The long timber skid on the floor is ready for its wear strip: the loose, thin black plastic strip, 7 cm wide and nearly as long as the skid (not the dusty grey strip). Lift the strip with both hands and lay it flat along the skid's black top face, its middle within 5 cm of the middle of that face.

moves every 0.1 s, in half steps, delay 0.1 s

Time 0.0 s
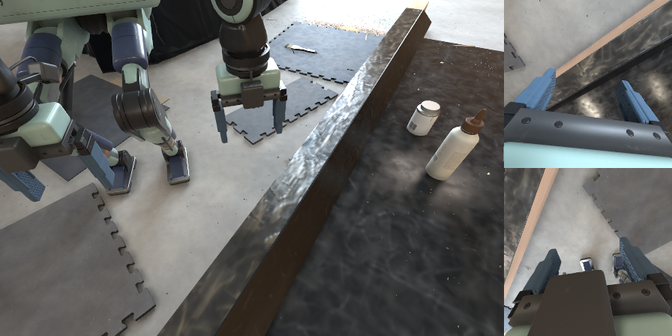C548 R427575311500600500402500481094e402454345 L494581345500600500598500519094e480449357

hold
R500506500 L500506500
R500522500e500520496 L500520500e510520501
R500540500e499536491 L500540500e515538502
R500556500e498550489 L500556500e520552502
R502558499e500552488 L502558499e519556500
R502548499e501544490 L499548498e514546500
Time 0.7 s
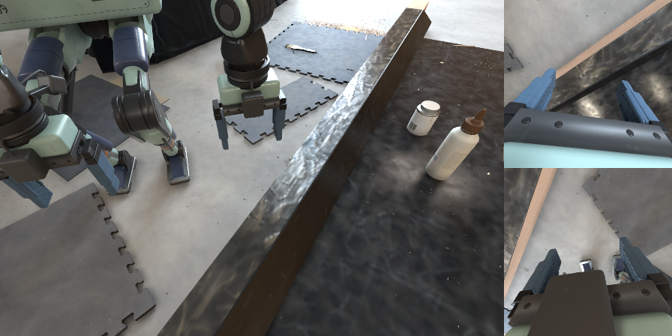C548 R427582311500600500402500481094e402462343 L494588345500600500598500519094e483457357

R500538500e500536493 L500540500e512538500
R498526501e500524496 L500528500e511526503
hold
hold
R500502500
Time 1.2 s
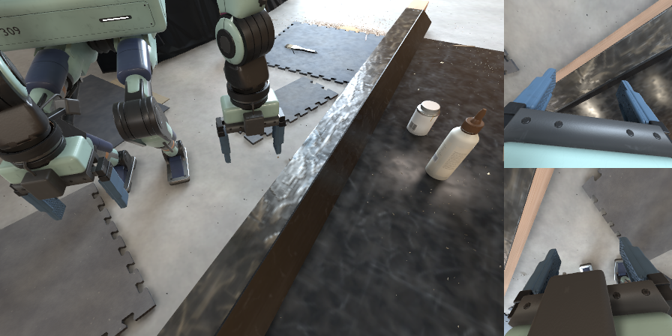C548 R427589311500600500402500481094e402466342 L495595345500600500598500519094e485463358

hold
hold
L522510510500510496460
L548518520498520489460
L578532534498530485460
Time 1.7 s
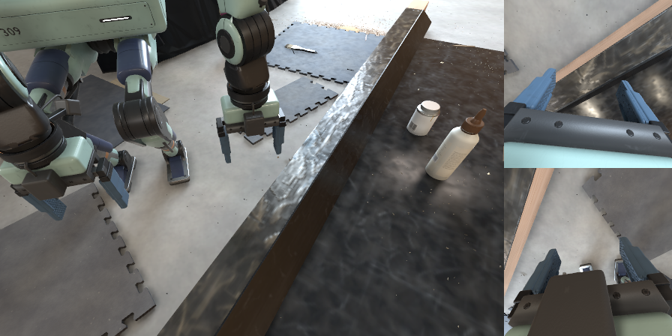C548 R427589311500600500402500481094e402466342 L496595346501600500599499516074e486464358

L595538540496534482460
L607546544496536482460
L610550545496536482480
L610552545496536482500
L607554544495538480500
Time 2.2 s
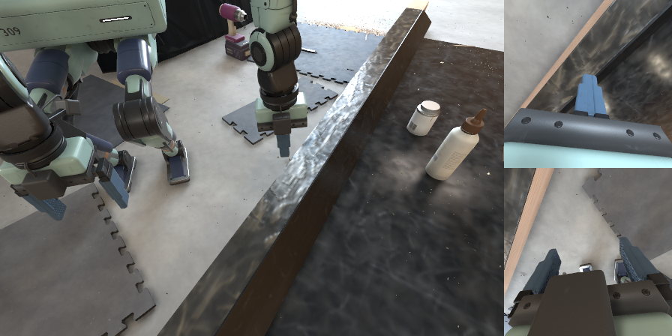C548 R427589311500600500402500481094e402466342 L517604354513599495599486492000e497474364

L605558543496538479500
L604562542496538479500
L600566539497536480500
L597570539496536482500
L588570535496536482500
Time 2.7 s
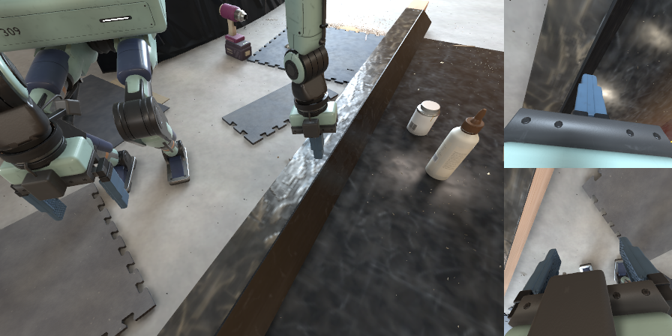C548 R427589311500600500402500481094e402466342 L539617363525596487590472466000e507490374

L576568531496536482500
L559558522497528483500
L541546517497520488500
L524528509
hold
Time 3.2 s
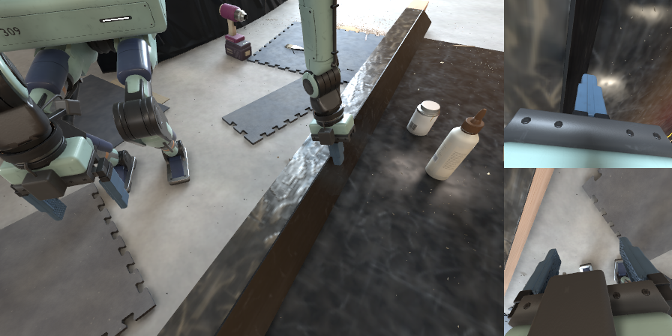C548 R427589311500600500402500481094e402466342 L553630368532592479577462449000e511505384

hold
L500500500
hold
L498502501
L493510507
L485520514
L475526520
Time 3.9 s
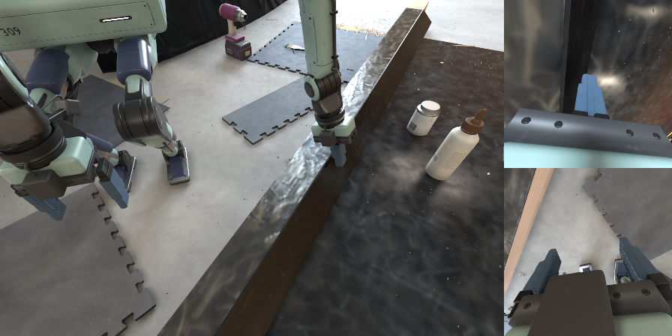C548 R427589311500600500402500481094e402467342 L553631369532592478576461448000e511506384

L468526525
L467518523e495512496
L462518526
L459512528504500507500
L455506530
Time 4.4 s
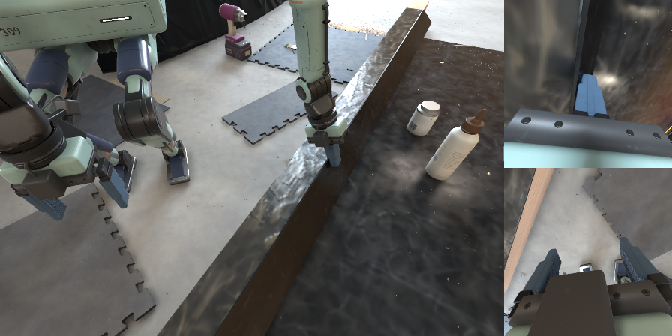C548 R427589311500600500402500481094e402467342 L551633371536590475575456450000e509508383

L455502530508500514500
L459502528
L462504526
L468508525
L475510520
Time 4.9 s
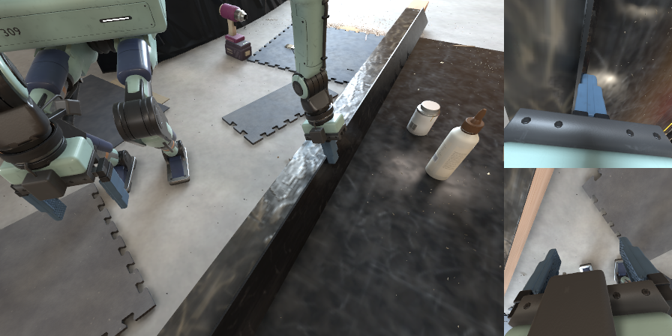C548 R427589311500600500402500481094e402467342 L549631372535590475575457449000e510506382

L483506515
L494500506
L504490500
L506470499505500504500
L504450500502500499500
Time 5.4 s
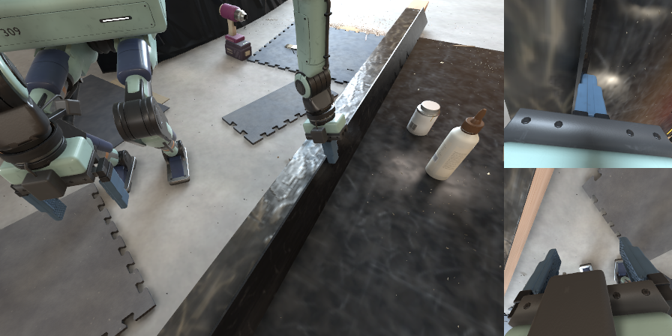C548 R427589311500600500402500481094e402467342 L549631372532592478576461449000e510505383

L483452511497500495500
L462466526496500493526
L461484524
hold
hold
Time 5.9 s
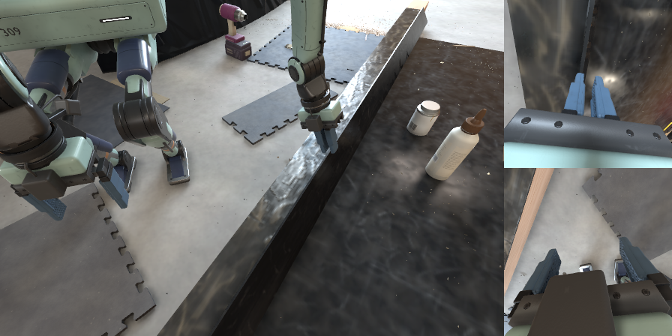C548 R427589311500600500402500481094e402467342 L545623375535591476575458449026e509497379

L500504500
L503526498
L505546497
L505544497
hold
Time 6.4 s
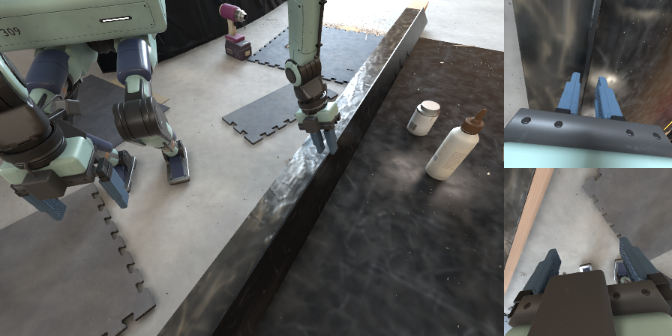C548 R427589311500600500402500481094e402467342 L545628375535591476575458449026e509502380

hold
L500502500
hold
L502502499
L510502494
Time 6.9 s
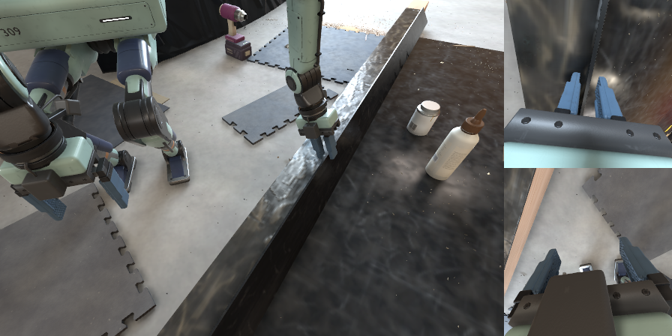C548 R427589311500600500402500481094e402467342 L545630375535591476575458449026e509504380

L522502486
L532492480
L536482478
L528480480
L521488485
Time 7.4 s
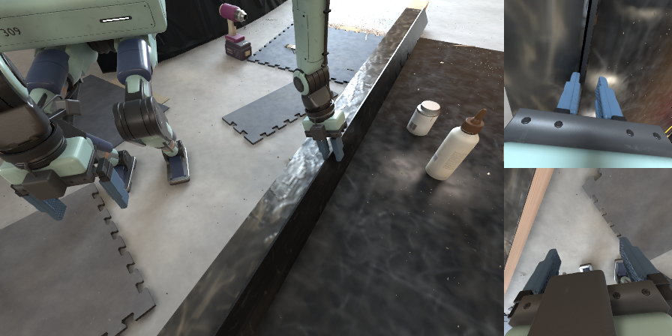C548 R427589311500600500402500481094e402467342 L551628371535591477575458449026e510503382

L510504494
L507516496
L505522497
L501522497
hold
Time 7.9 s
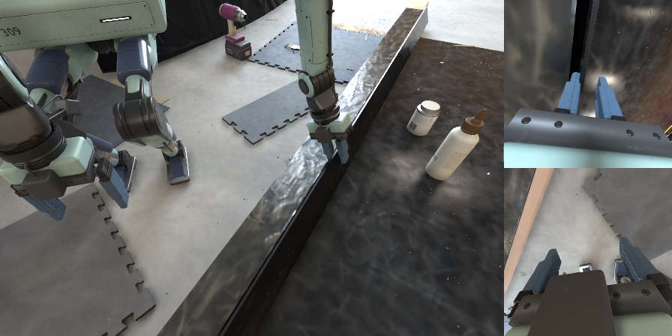C548 R427589311500600500402500481094e402467342 L552631371535591477575458449026e510505383

hold
hold
L502500499500500500474
hold
hold
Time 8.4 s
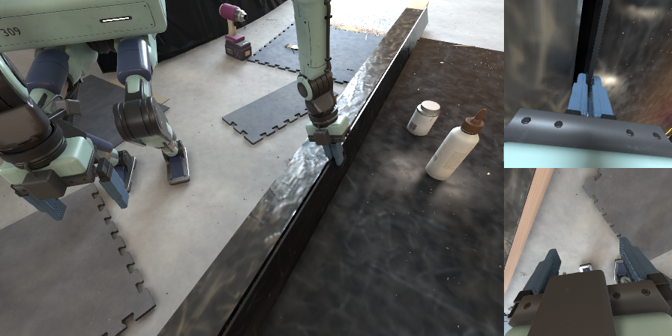C548 R427589311500600500402500481094e402467342 L551632371534591477576459449006e510507383

L505494497
hold
hold
R517498501497510495460 L500484500496502498500
R538494500495520489460 L497474502
R563490499492530484460 L492462505494504499500
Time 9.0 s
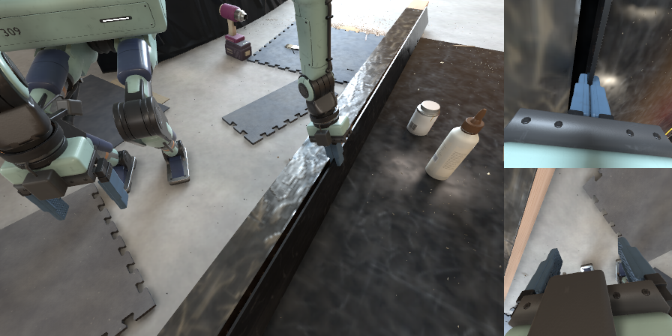C548 R429589311502600499401502486058e403466343 L552631371534591477576458449005e510506383

R576488497490536480488 L487454506494504499500
R586486498489538479500 L480442510494504499500
R589484499491538478500 L475440513494504499500
R591484498491538478500 L475438516494504499500
R588484497491538478500 L474444519494504499500
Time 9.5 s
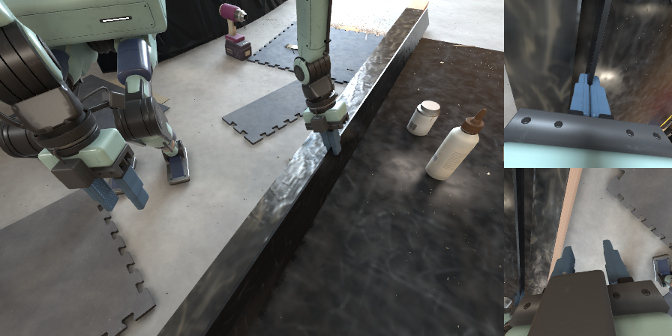C548 R446586311516598490402517512046e409466347 L547621373533590472575457450005e512495383

R589486499489538479500 L474446519494504499500
R588484497489538479500 L473446517494504499500
R588484497489538479500 L475450516496504500500
R587482496489538479500 L478452514e507462515
R581484497491536478500e530512538 L481460512497502499500e506466513
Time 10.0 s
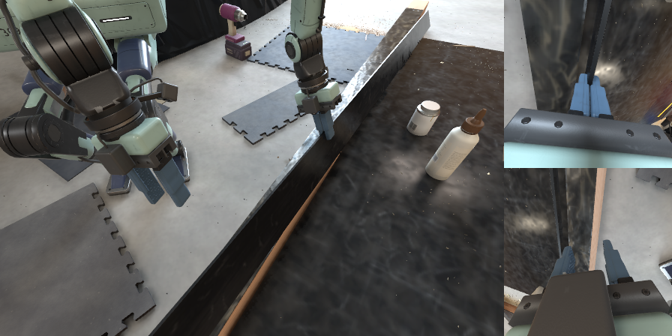C548 R463583310525594478411531534046e416468354 L542612376532589468574456449005e513487383

R573486497492536479500e542522552 L483466511497502499500e503472512
R559488496492528484500e538522549 L490476506e497484499
R547490499493520488500e530516540 L495484503e499492498
R528494499496510493500e518512524
hold
